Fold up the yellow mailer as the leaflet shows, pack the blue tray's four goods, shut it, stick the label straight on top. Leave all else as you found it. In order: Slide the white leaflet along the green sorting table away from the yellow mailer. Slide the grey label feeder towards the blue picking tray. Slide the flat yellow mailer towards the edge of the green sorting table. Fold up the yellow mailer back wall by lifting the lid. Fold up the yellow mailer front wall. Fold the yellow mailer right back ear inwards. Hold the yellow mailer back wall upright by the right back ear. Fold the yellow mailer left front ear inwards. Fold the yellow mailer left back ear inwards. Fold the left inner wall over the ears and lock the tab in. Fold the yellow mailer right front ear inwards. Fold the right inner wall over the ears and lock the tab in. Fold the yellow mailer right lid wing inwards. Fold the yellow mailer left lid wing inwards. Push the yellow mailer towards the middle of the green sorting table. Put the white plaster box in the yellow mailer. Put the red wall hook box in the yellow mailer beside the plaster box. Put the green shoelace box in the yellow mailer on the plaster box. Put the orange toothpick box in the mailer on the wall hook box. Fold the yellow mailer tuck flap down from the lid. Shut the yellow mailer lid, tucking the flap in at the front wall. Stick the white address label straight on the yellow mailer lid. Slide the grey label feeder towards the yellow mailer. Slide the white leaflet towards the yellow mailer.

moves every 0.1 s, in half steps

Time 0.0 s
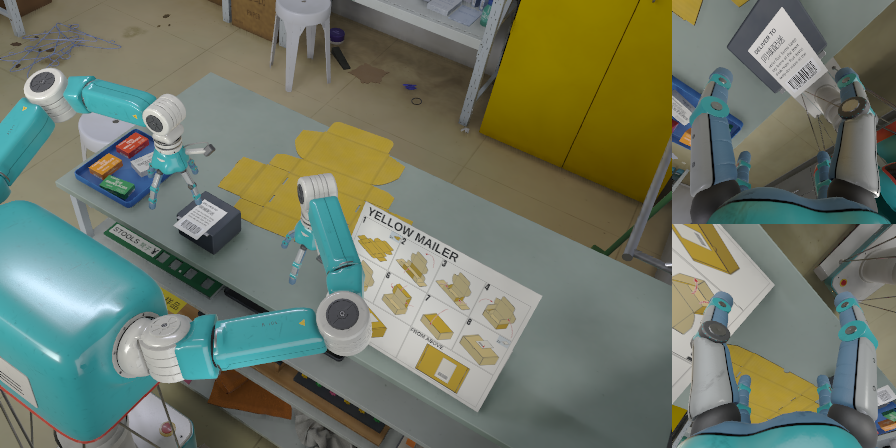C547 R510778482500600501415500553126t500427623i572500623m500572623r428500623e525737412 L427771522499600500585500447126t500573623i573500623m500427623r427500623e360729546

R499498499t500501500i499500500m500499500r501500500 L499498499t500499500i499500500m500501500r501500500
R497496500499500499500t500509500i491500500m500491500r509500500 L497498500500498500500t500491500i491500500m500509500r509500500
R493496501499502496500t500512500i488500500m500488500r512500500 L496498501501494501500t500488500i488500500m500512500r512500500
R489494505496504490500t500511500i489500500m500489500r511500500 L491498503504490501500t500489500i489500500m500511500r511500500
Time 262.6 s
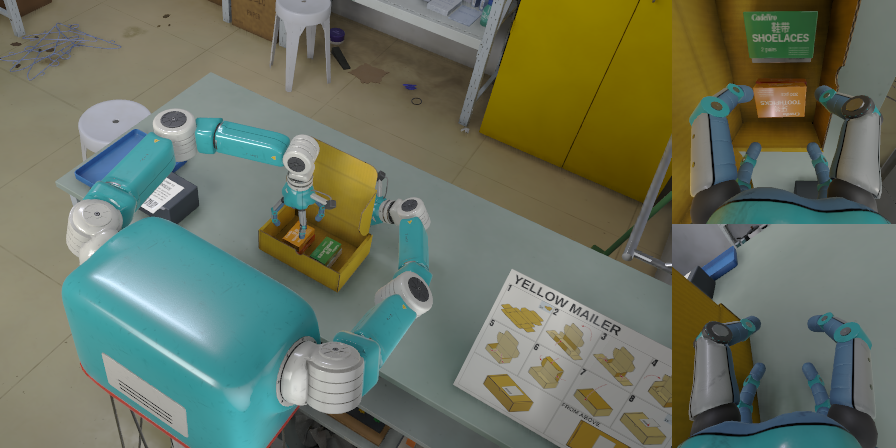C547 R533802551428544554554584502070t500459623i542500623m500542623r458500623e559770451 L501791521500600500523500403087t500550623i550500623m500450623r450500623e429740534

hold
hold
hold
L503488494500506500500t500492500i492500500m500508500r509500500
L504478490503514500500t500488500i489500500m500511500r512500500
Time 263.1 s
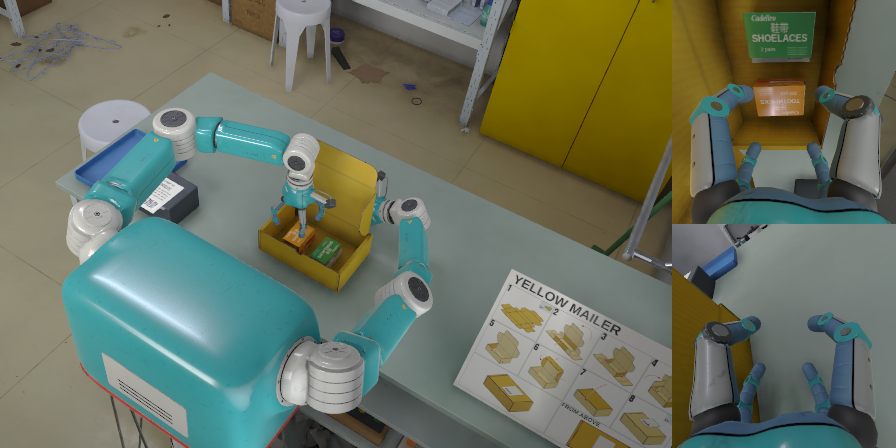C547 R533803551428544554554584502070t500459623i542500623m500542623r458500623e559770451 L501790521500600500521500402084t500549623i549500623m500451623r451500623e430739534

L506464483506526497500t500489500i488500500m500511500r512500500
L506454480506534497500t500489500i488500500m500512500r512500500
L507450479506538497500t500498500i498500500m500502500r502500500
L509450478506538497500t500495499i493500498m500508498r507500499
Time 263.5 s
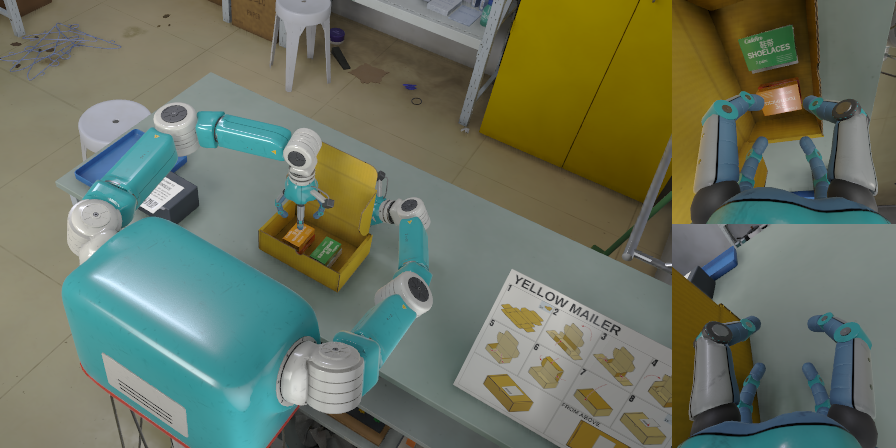C547 R533802551428544554554584502070t500459623i542500623m500542623r458500623e559770451 L503781518502600504499504400059t500536623i536500624m500463624r464500623e431734533

L509450478507538496500t500497500i496500500m500504500r503500500
L509450480509538497500t500495500i495500500m500505500r505500500
L507454487511536500500t500499500i498500500m500502500
L510456493514534503500t500495499i492500498m500509498r509500498
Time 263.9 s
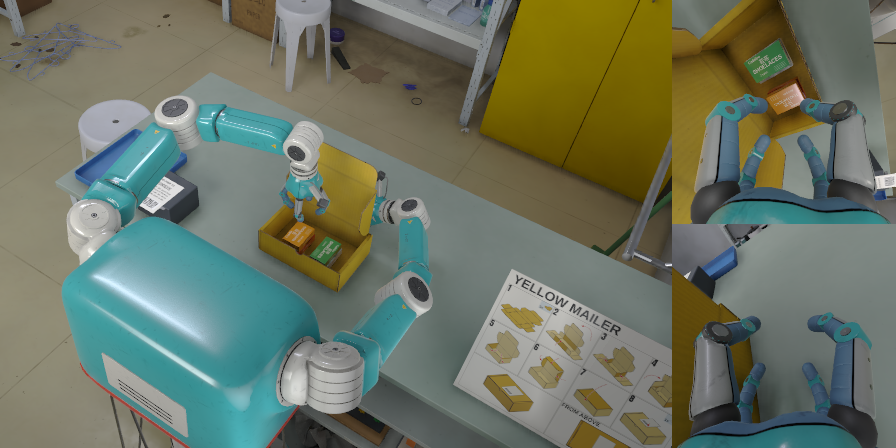C547 R533802551428544554554584502070t500459623i542500623m500542623r458500623e559770451 L505772514506599509471510405051t500532623i532500623m500468623r468500623e433729531

L511460500518534505500t500499500i497500500m500503500r502500500
L511464503520534506500t500495499i493500499m500507499r506500499
L511464503520532506500t500501501i502500501m500497501r497500501
L510462504520530506500i503500501
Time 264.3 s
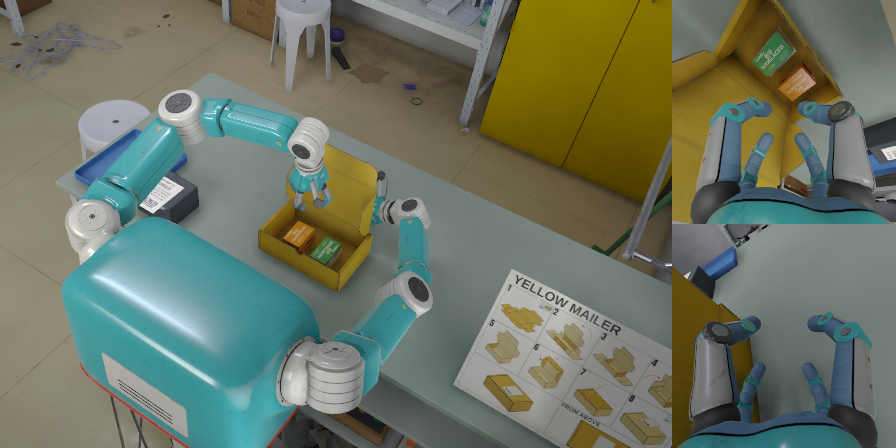C547 R533803551428544554554584502070t500459623i542500623m500542623r458500623e559770451 L507764515506598521448521417042t500529622i527500622m500473622r473500622e437722528

L510462504520532506500
L511464503521532505500e506458483
L511464503521532505500e503450480
L510462504520532506500e500458483
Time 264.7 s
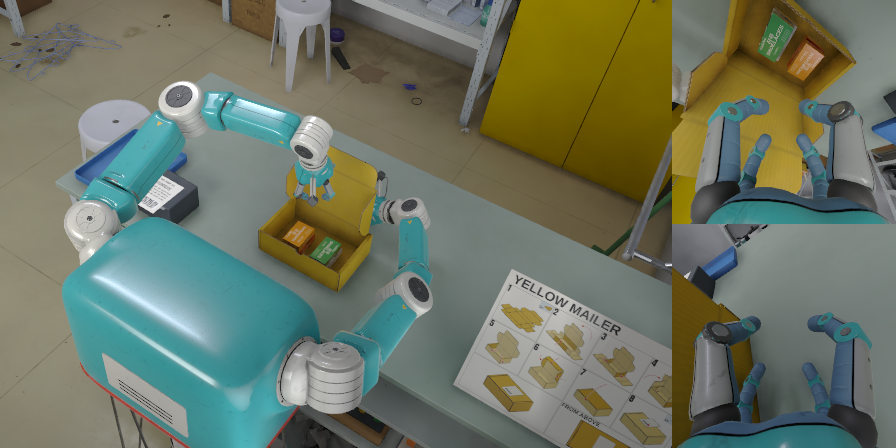C547 R533803551428544554553584502070t500459623i542500623m500542623r458500623e560770451 L510757517509594534429530436048t500531623i530500623m500469623r470500623e438714525

L508462506520532506500
L511464506521532505500
L510464504523532506500
L510464504521532507500
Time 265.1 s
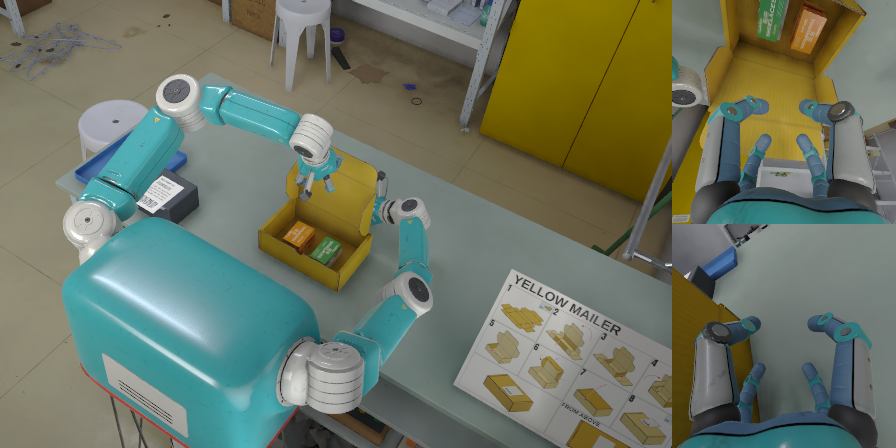C547 R533803551428544554554584502070t500459623i542500623m500542623r458500623e560770451 L513749518514588545415534460048t500531623i531500623m500469623r470500623e438708522

L510464504520532506500
L511464509518530505500
L519468523517526503500
L529476541514520503500
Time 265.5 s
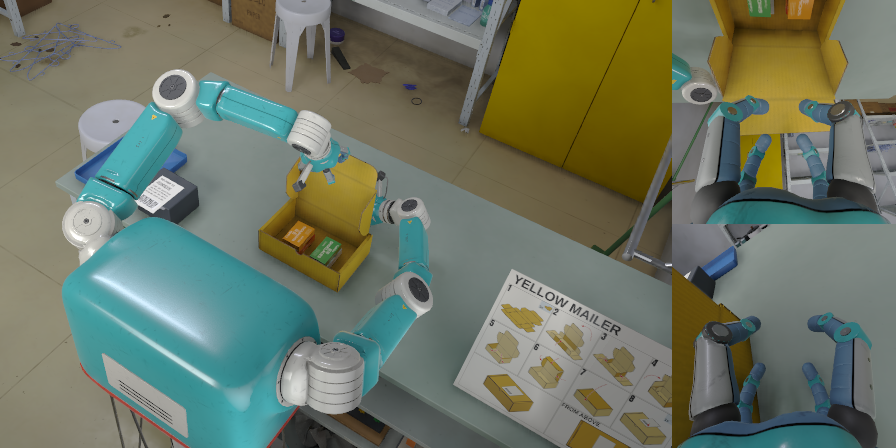C547 R533802551428544554554584502070t500459623i542500623m500542623r458500623e560770451 L515743521521583552408534482048t500531623i531500623m500469623r470500623e438705521

L536488557508512503500
L540496564
L529514550
L517530526
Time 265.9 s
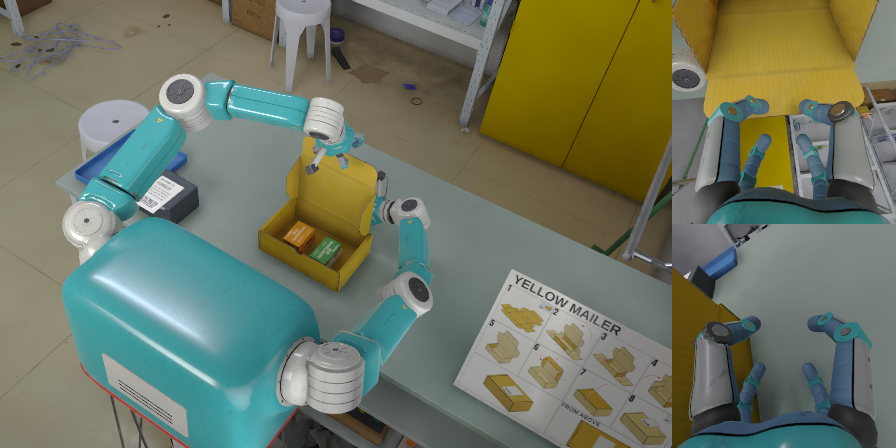C547 R533803551428544554553584502070t500459623i542500623m500542623r458500623e559770451 L524742534523581554406534490048t500531623i531500623m500469623r470500623e441707520

L506538509
L500536500
L499522496
L497506497
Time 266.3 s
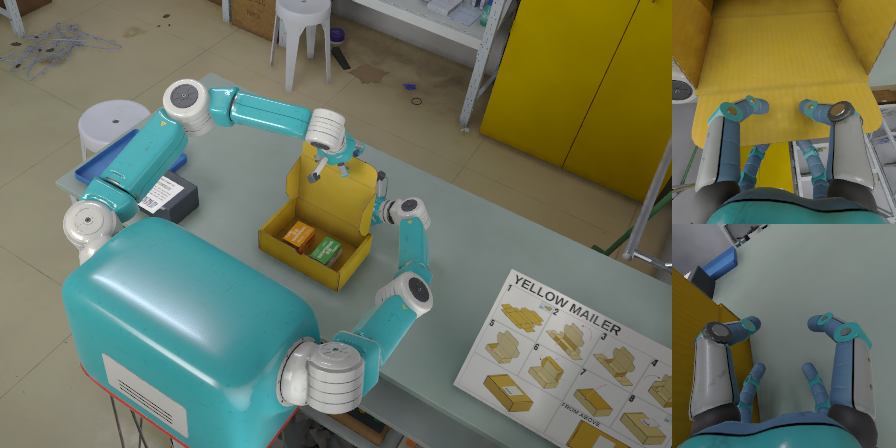C547 R533803551428544554554584502070t500459623i542500623m500542623r458500623e560770451 L525750535524580554406534490048t500531623i531500623m500469623r470500623e441711522

hold
hold
Lt500499500i499500500m500501500
L499494496t500495498i493500498m500506498r506500498
Lt500496500i496500500m500503500r503500500
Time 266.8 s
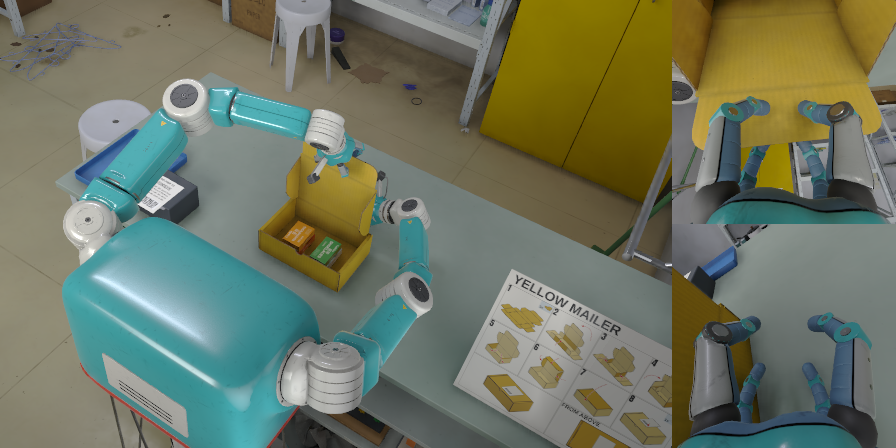C547 R533803551428544554554584502070t500459623i542500623m500542623r458500623e560770451 L524750535524580555406534490042t500528623i527500623m500472622r472500622e441711522

L497494494500498500500t500497499i496500499m500504499r504500499
Lt500492498i489500497m500511497r511500497
L499496496t500496501i496500501m500503501r503500501
L499496496t500498501i498500501m500502501r502500501
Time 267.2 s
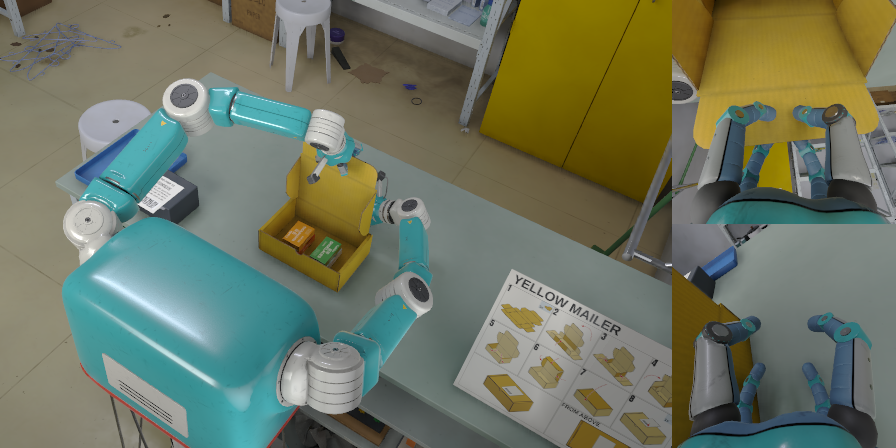C547 R533803551428544554554584502070t500459623i542500623m500542623r458500623e560770451 L524749534523581555406534490031t500522622i521500622m500478622r478500622e441710522

L496494496t500501501i500500501m500499501r499500501
Lt500493497i490500496m500510496r510500496
L497496497t500495500i496500500m500504500r504500500
L499496496t500497501m500502501r502500501
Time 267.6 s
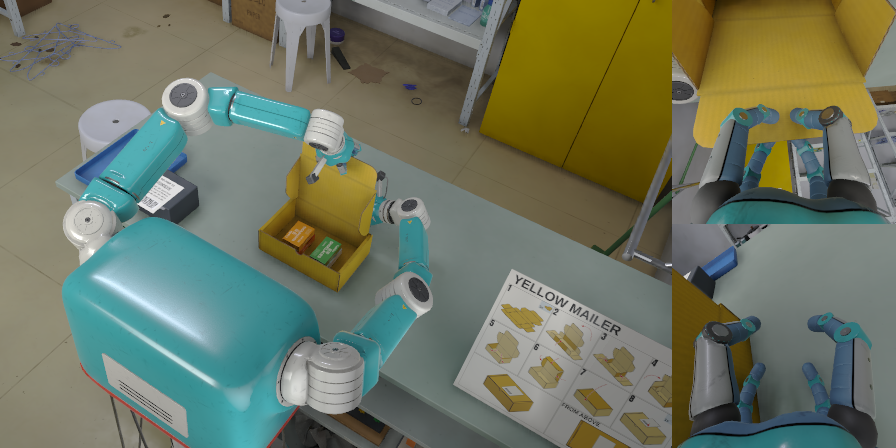C547 R533803551428544554554584502070t500459623i542500623m500542623r458500623e560770451 L524749534523581555406534490022t500518622i517500622m500482621r482500621e441710522

L497496494501498499500t500499501i499500502m500500502r500500502
L496496493t500497501m500502501r502500501
L494496491500498500500t500496500i496500500m500504500r504500500
L494496491t500496500i497500500m500504500r504500500
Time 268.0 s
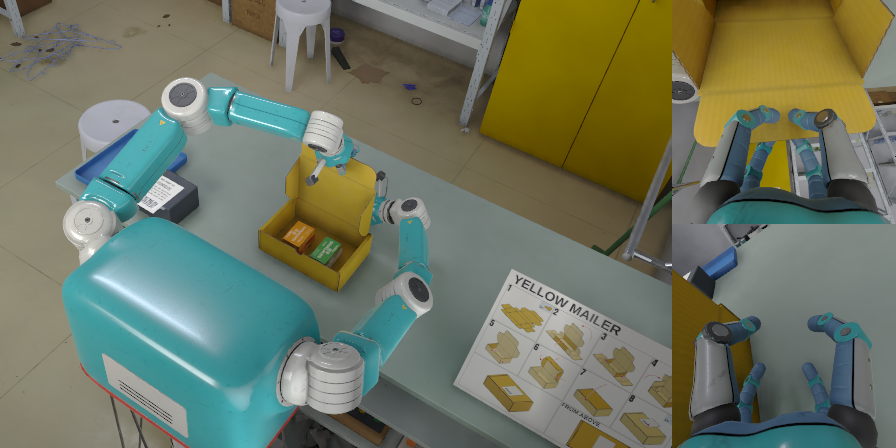C547 R533803551428544554554584502070t500459623i542500623m500542623r458500623e560770451 L523749533523580555407534488018t500515623i515500623m500484623r483500623e441710522

L495496489500498500500t500495500i495500500m500505500r505500500
L493496490m500504500r505500500
L493498490501498499500t500495500i497500500m500505500r501500500
L493500490504498496500t500495500i500500499m500500499r499500500
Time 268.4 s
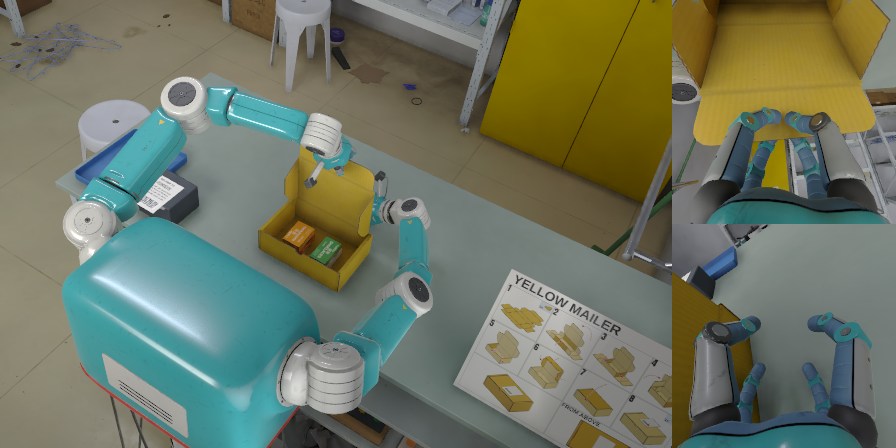C547 R533803551428544554554584502070t500459623i542500623m500542623r458500623e560770451 L522749531522580556407535488011t500511623i513500624m500486624r485500624e441709521

L495502489511498492500t500495500
L490506484520498486500t500497498i493500497m500508497r508500497
L488510479526498483500t500491494i484500492m500518491r519500491
L485516473530498482500t500486490i477500486m500526485r526500484
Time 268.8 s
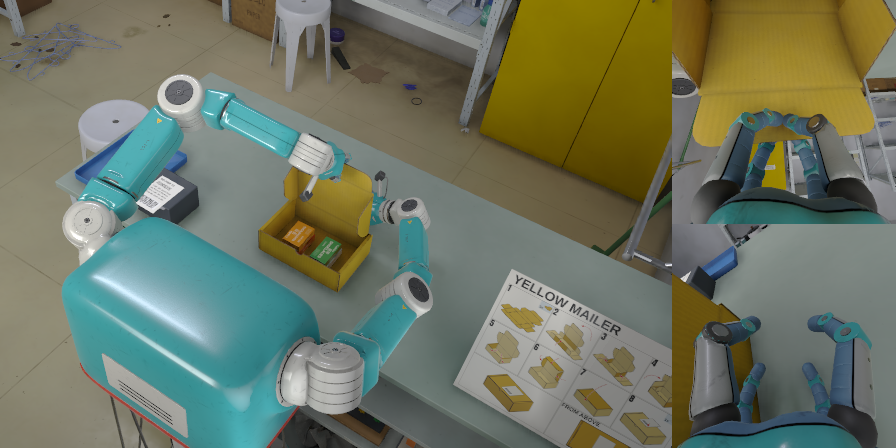C547 R533802551428544554554584502070t500459623i542500623m500542623r458500623e560770451 L520750528529567568412546493006t500507622i510500622m500487623r486500623e439708522

L483520471531498481500t500486490i477500485m500526483r526500483
L485526476530498479500i477500485m500525484
L489530483530498479500t500488492r525499484
L494534491530498479500r524499484
